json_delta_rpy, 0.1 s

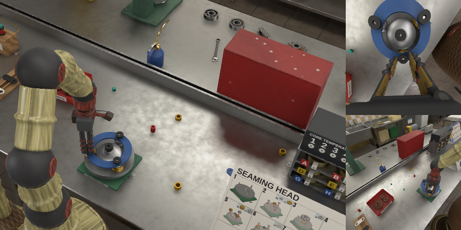R 350 225 120, -1 0 -100, -76 -64 0, 38. Base. Camera -287 -689 1467, 52 44 -73, 68 -73 5

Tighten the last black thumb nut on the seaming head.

{"arm": {"grip": 0.15}}
